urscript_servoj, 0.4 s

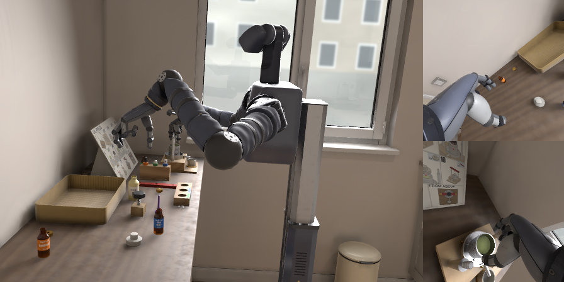R joints 16 61 7 63 37 -64 29, 476 -745 159, 1 0 -100, 60 -80 0, 42, tips 15 8 124, 15 86 125, 6 44 74, -10 40 66, -21 39 59. L joints 67 69 -41 127 70 -94 49, 469 291 375, 0 0 -100, -100 0 0, 73, tips 15 -3 125, 24 -91 126, 7 -91 125, -10 -40 66, -22 -39 60. Torso joints 829. Base. Camera 196 1540 682, 3 -97 -22, -100 -4 6
servoj([0.2783, 1.0730, 0.1272, 1.1044, 0.6489, -1.1237, 0.5089]) # right
rq_move(143) # right
set_thumb([0.015, 0.008, 0.124]) # right
set_index([0.015, 0.086, 0.125]) # right
set_middle([0.006, 0.044, 0.074]) # right
set_ring([-0.010, 0.040, 0.066]) # right
set_little([-0.021, 0.039, 0.059]) # right
servoj([1.1645, 1.1964, -0.7238, 2.2137, 1.2140, -1.6324, 0.8562]) # left
rq_move(62) # left
set_thumb([0.015, -0.003, 0.125]) # left
set_index([0.024, -0.091, 0.126]) # left
set_middle([0.007, -0.091, 0.125]) # left
set_ring([-0.010, -0.040, 0.066]) # left
set_little([-0.022, -0.039, 0.060]) # left
set_torso([0.829])
set_base([0.000, 0.000, 0.0000])

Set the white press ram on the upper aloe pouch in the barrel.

servoj([0.2822, 1.1671, 0.1847, 1.2865, 0.7234, -1.3270, 0.5173]) # right
rq_move(152) # right
set_thumb([0.015, 0.011, 0.124]) # right
set_index([0.015, 0.082, 0.125]) # right
set_ring([-0.010, 0.041, 0.066]) # right
rq_move(60) # left
set_thumb([0.015, -0.002, 0.125]) # left
set_little([-0.021, -0.039, 0.059]) # left
set_base([0.000, 0.000, 0.0001])
